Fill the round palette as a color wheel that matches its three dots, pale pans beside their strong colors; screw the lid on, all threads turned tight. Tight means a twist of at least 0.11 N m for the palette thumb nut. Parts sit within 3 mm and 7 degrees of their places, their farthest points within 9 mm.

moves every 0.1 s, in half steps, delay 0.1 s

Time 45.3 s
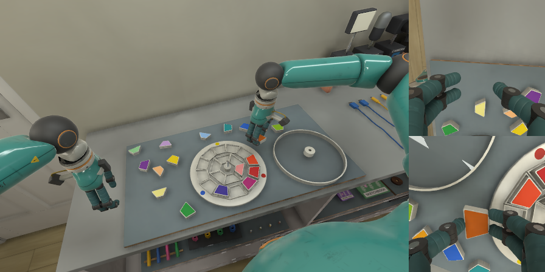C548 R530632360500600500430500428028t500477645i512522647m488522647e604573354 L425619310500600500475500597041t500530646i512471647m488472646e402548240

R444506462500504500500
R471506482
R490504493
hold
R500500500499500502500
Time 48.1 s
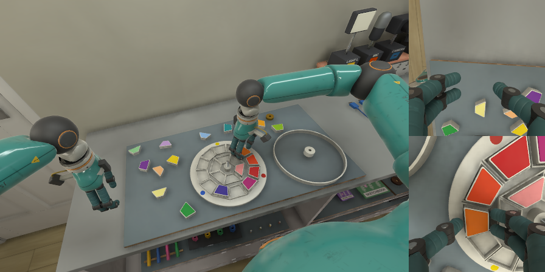C548 R522636355500600500428500431035t500473646i512525647m488525647e597576356 L425619310500600500475500597041t500530646i512471647m488472646e402548239

R528482523500514500500t500492500i500508500m500508500
R554494544498526499500i500509500m500509500e551486490
R578502563498538499500e571488484
R595506576500546500500e581488477
R602508581500550500500
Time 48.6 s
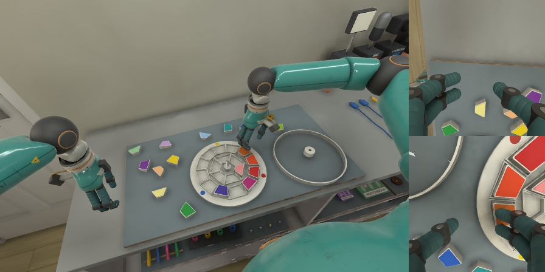C548 R535634365500600500414500448050t500466646i512533647m488533647e611573352 L425620310500600500475500597041t500530646i512471647m488472646e402548239

R602510581500550500500
R590512570501544498500
R569508555501534498500
R541506535501522498500
R518504516
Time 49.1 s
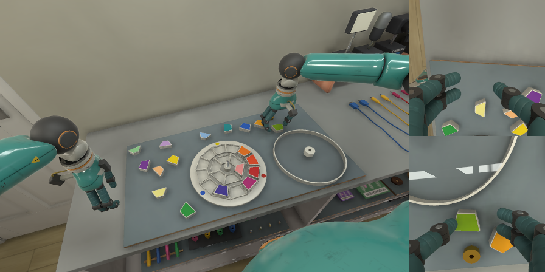C548 R559636383500600500401500485051t500466646i512534647m488534647e624573346 L425619310500600500475500597041t500530646i512471647m488472646e402548239

R505502504500502500500
hold
hold
hold
R500506500
R500514500
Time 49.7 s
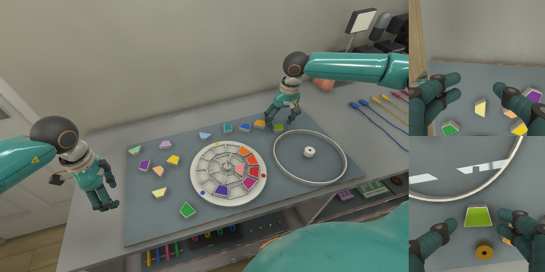C548 R560637384500600500401500487051t500466646i512534647m488534647e624573346 L425619310500600500475500597041t500530646i512471647m488472646e402548239

R500522500500502500500
R500522500t500501500i500499500m500499500
R498516499t500505499i500496499m500496499
R498508499t500504500i500496500m500496500
Rt500505500i500495500m500495500
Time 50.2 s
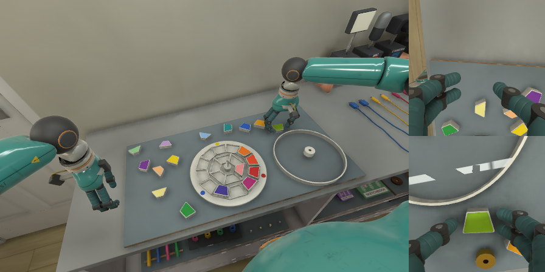C548 R560641384500600500401500488047t500468645i512532646m488532646e624575347 L425619310500600500475500597041t500530646i512471647m488472646e402548239

Rt500505500i500495500m500495500
Rt500505500i500495500m500495500
Rt500505500i500495500m500495500
Rt500501500i500495500m500499500
Ri500495500m500501500
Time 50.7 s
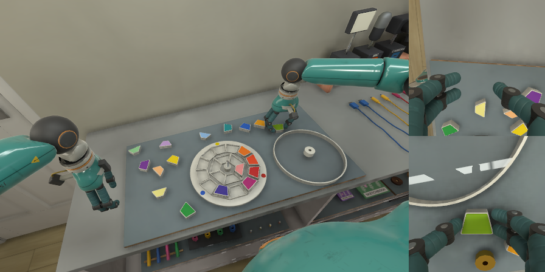C548 R560641384500600500401500488036t500473646i512525647m488528647e624575347 L425619310500600500475500597041t500530646i512471647m488472646e402548239

Ri500495500
Ri500495500
Rt500504499i500499499m500497499
Rt500507498i500498499m500495499
Rt500506498m500496499
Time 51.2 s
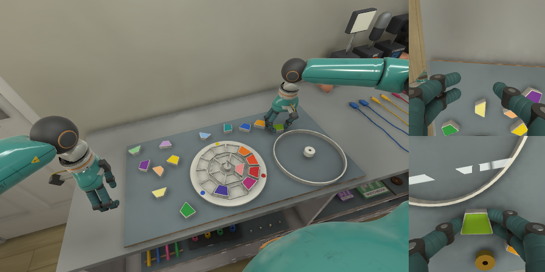C548 R560641384500600500401500488034t500474646i512522647m488528647e624575347 L425619310500600500475500597041t500530646i512471647m488472646e402548239

R500498500i500497499m500496499
R498488499t500506499i500495499m500495499
R494474498500498500500
R477458491500492500500
R454450479500486500500m500494499e472478512
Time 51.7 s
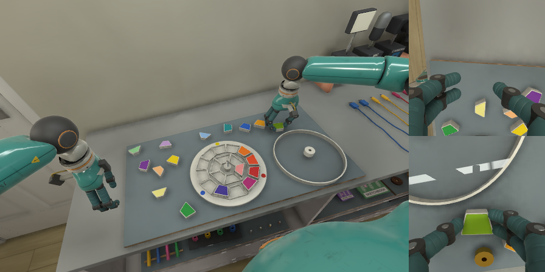C548 R558636383500600500401500486033t500474646i512522647m488528646e623573347 L425619310500600500475500597041t500530646i512471647m488472646e402548239

R421464465500480500500
R397486455500472500500t500507498
R383502450500468500500
R380500448500466500500
R378502447499466502500i500495498e396504521
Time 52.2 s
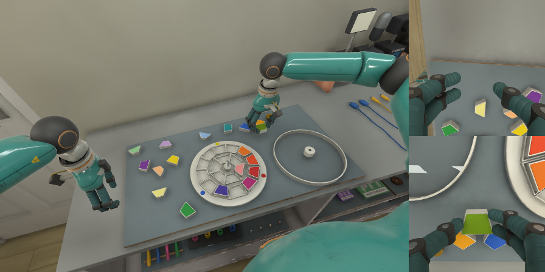C548 R531632372500600500408500461033t500474645i512522647m488527647e603574354 L425620310500600500475500597041t500530646i512471647m488472646e402547240

R377504445499466502500
R377504445500468503500m500494499
R380506448502468501500t500508498
R395506454500470500500
R415504464500476500500i500494499m500493499
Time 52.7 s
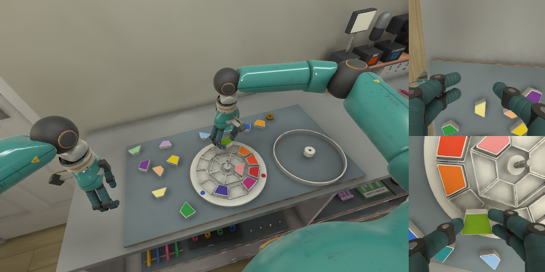C548 R501633359500600500422500437033t500475645i512522646m488527647e573576355 L425619310500600500475500597041t500530646i512471647m488472646e402547240

R448502477500486503500
R474502488500494503500m500493498
R492500497i500494498
R498500499500498500500
hold
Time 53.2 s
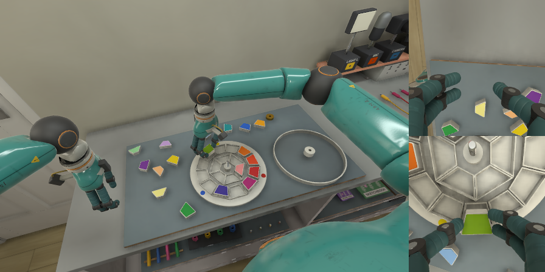C548 R491633355499600500428499430033t500475646i512522646m488527646e566577354 L425619310500600500475500597041t500530646i512471647m488472646e402547240

hold
R503508500500498500500
R503516500501496498500e497500500
R503520500501496498500
R500518500
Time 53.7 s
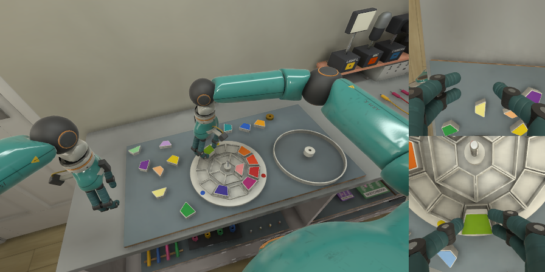C548 R491635355500600500430500428033t500475646i512522646m488527646e566577354 L425620310500600500475500597041t500530646i512471647m488472646e402548239

R500514500
R500510500
hold
hold
Rt500507498i500496499m500495499
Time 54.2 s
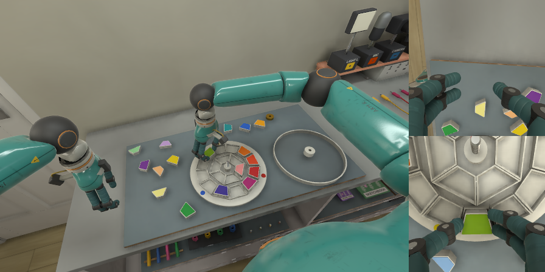C548 R491638355500600500431500428033t500474646i512522646m488527646e566579354 L425619310500600500475500597041t500530646i512471647m488472646e402548239

Rt500502500i500499500m500498500
Rt500499500i500501500m500501500
Rt500498500i500502500m500502500
Rt500497500i500504500m500504500
Rt500496500i500505500m500505500
Rt500495500i500509501m500507501
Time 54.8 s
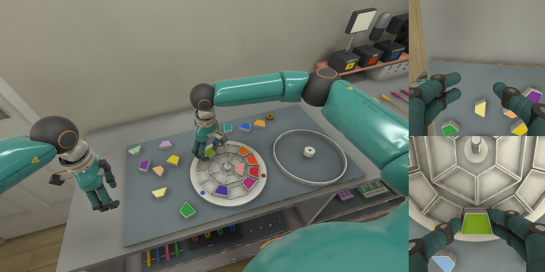C548 R491638355500600500431500428040t500470646i512525646m488530646e566579354 L425619310500600500475500597041t500530646i512471647m488472646e402548239

Ri500510501m500507501
Ri500506501m500503501
Ri500502500m500499500
R497498500m500499500
R497490500
R499480502
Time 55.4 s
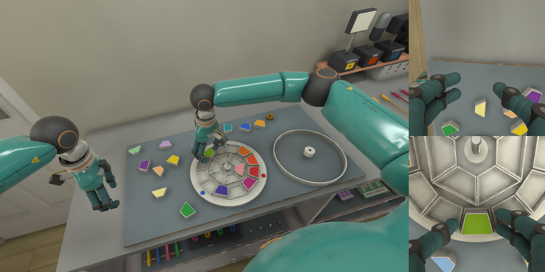C548 R491638355500600500431500428048t500467646i512532647m488532647e566578354 L425619310500600500475500597041t500530646i512471647m488472646e402548239

R504476508500506500500m500499500
R512478518500514500500t500503500i500497500m500497500
R526486546500534500500t500504499
R542494575500554500500t500503500
R556504597500570500500t500504499i500497499m500498499
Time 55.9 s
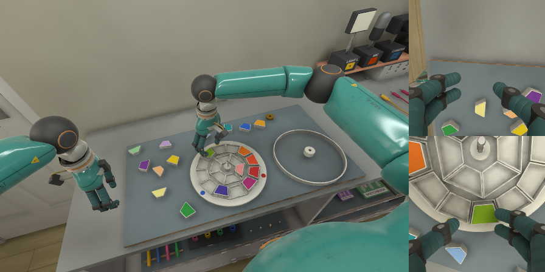C548 R495633362500600500419500442043t500470645i512530647m488530647e570576355 L425619309500600500475500597041t500530646i512471647m488472646e402548239

R563508607500578500500t500499500i500499500m500499500e541498508
R558512601500574500500t500499500e531498505
R546514583500562500500
R529512553500540500500
R516508526500518500500
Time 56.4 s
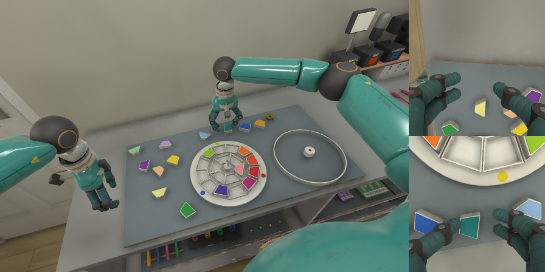C548 R510636387500600499400500503042t500470645i512529647m488529646e578577356 L425619310500600500475500597041t500530646i512471647m488472646e402548239

R504502508500506500500
hold
R498500499
R500500500
R500502500
R498508499503500500500
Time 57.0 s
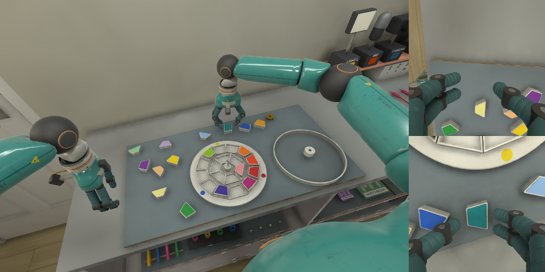C548 R511636388500600499400500506042t500470645i512529647m488529647e578578356 L425619310500600500475500597041t500530646i512471647m488472646e402548239

R498516499
R498522499
R500522500t500503500i500497500m500497500
R502516501m500498500
R500508500i500497500m500497500
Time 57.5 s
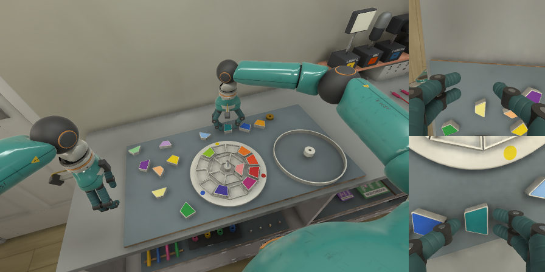C548 R511641388500600501400500506039t500471645i512528647m488528646e578580356 L425619310500600500475500597041t500530646i512471647m488472646e402548239

R500504500t500505500i500495500m500495500
Ri500495500
Rt500505500i500495500m500495500
Rt500505500i500495500m500495500
Rt500501500i500499500m500499500
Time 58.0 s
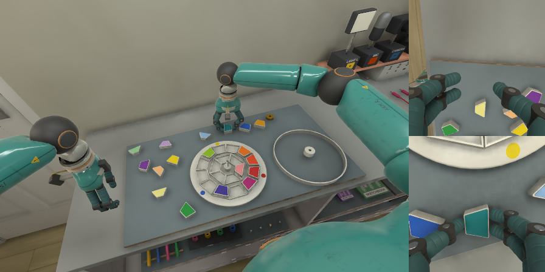C548 R511641388500600501400500506029t500476646i512522647m488522647e578580356 L425619310500600500475500597041t500530646i512471647m488472646e402548239

Rt500504499i500497499m500498499
Rt500507497i500494498m500495498
Rt500509497i500493498m500493498
R498498499i500493498
R497492493500498500500t500509497
R489482477500496500500i500492498
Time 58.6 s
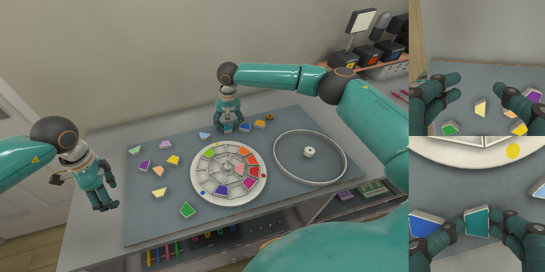C548 R511641387500600501400500505028t500477645i512522647m488522646e578580356 L425619310500600500475500597041t500530646i512471647m488472646e402548239

R480472456500492500500
R465464423500486500500
R453464397500484500500e482478497
R447472385500482500500e469478495
R446482380498480499500
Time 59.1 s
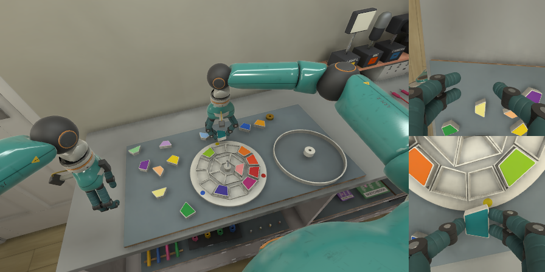C548 R499632363500600501400500491028t500477645i512522647m488522646e574575356 L425619310500600500475500597041t500530646i512471647m488472646e402548239

R445492379498480499500
R447498383497480500500
R453502397497482500500
R462506416500486500500
R475508445500492500500
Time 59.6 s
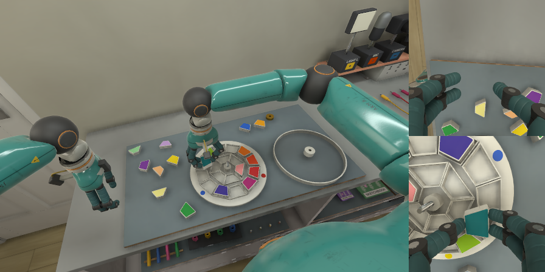C548 R487632338500600501403501476028t500477645i512522647m488522646e560576352 L425619310500600500475500597041t500530646i512471647m488472646e402548240

R488508472
hold
hold
hold
R500508500
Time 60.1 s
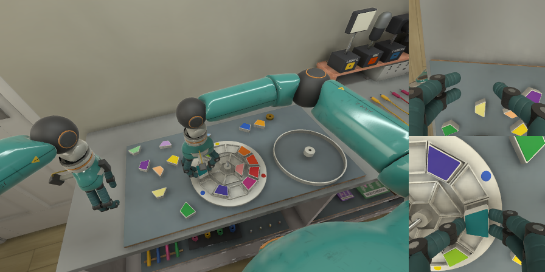C548 R485633334500600500403500475028t500477645i512522647m488522646e558576351 L425619310500600500475500597041t500530646i512471647m488472646e402548239

R498516499499502502500e502502501
R498520499
R500518500
R500514500
R500508500
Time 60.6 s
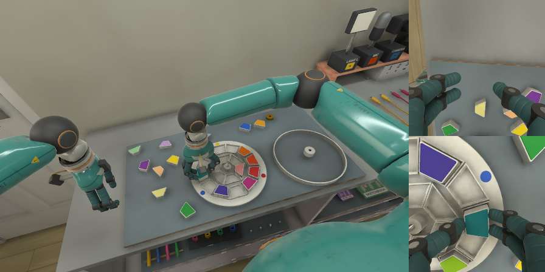C548 R485638334500600500403500476028t500477645i512522647m488522646e558578352 L425619310500600500475500597041t500530646i512471647m488472646e402548239

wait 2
Rt500504499i500496499m500496499
R498502499t500499500i500499500m500499500
Rt500498500i500501500m500502500
R500502500t500497500i500503500m500503500
Rt500498500
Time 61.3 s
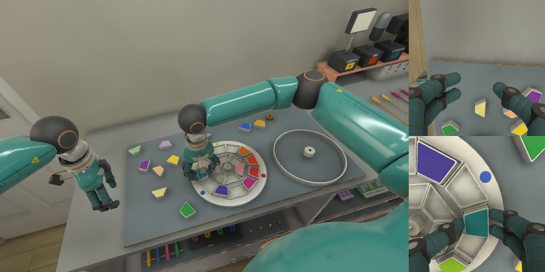C548 R485638334500600500403500476032t500475645i512524647m488524647e558578352 L425619310500600500475500597041t500530646i512471647m488472646e402548239

hold
R500496500
R500488500
R500478510500494500500i500501500
R501476523500484500500
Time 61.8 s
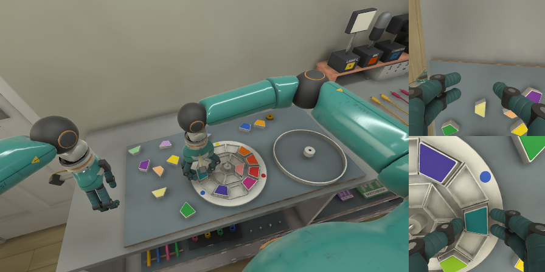C548 R485635335500600500403500474034t500474645i512525647m488525647e558577352 L425619310500600500475500597041t500530646i512471647m488472646e402548239

R501482550500466500500t500499501m500501500
R502492586500444500500
R502498613500428500500t500499500
R502500620502422501500
R503502618503420500500e492496497
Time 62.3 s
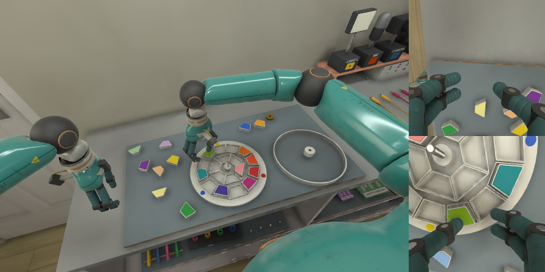C548 R486633361500600499434500425036t500473645i512526647m488526647e560577352 L425619310500600500475500597041t500530646i512471647m488472646e402548239

R501504614503422500500e483496493
R500508596502432501500e477500491
R500516564502456501500
R500514534503476500500
R501512513
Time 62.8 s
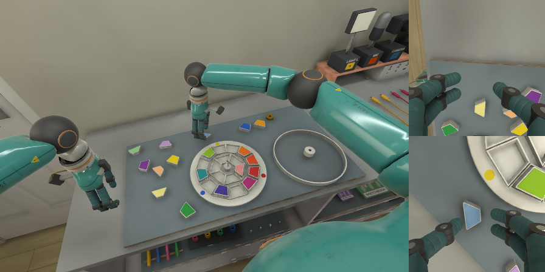C548 R487636379501600500471500404036t500473645i512526647m488526647e555578351 L425619310500600500475500597041t500530646i512471647m488472646e402547240

hold
R500502500
hold
hold
hold
R498508499
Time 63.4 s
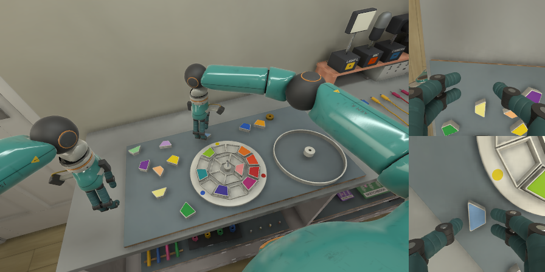C548 R487636380501600500472501404036t500473645i512526647m488526647e555578351 L425619310500600500475500597041t500530646i512471647m488472646e402548240

R498516499
R498522499
R500520500t500503500i500497499m500497500
R500516500497500500500
R500510500i500496500m500497500
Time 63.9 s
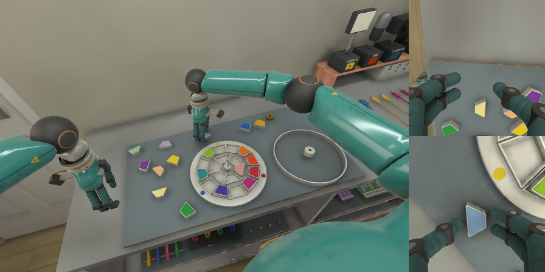C548 R487641379501600500472500404032t500475645i512524646m488524647e555581350 L425619310500600500475500597041t500530646i512471647m488472646e402548240

R500504500500500500500t500504500i500495500m500495500
Rt500504500m500495500
Rt500504500i500495500m500495500
Rt500504500i500495500m500495500
Rt500501500i500499500m500499500
Rt500504499i500498499m500497499
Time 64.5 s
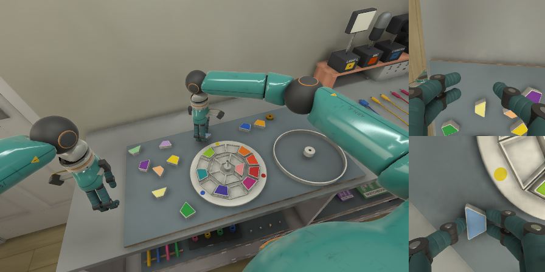C548 R487641379501600500472500404024t500478646i512519647m488519647e555581350 L425619310500600500475500597041t500530646i512471647m488472646e402548240

Rt500507497i500496498m500495498
Rt500509497i500494498m500494498
R500498500500502500500m500494498
R501492496500508500500i500493498m500493498
R504482488500528500500
R506472477500548500500
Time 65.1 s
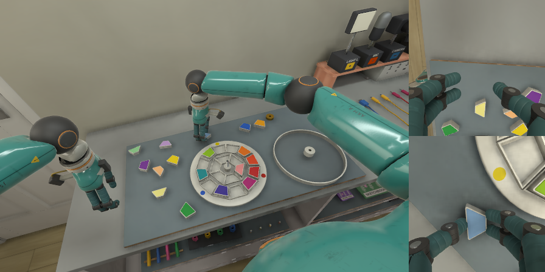C548 R487640379501600500467500406022t500480645i512519646m488518647e556580351 L425619310500600500475500597041t500530646i512471647m488472646e402548240

R509458467500570500500
R511448461500586500500e523468509
R512446459500594500500e524464508
R513450458498598499500e521468505
R512460457497598500500
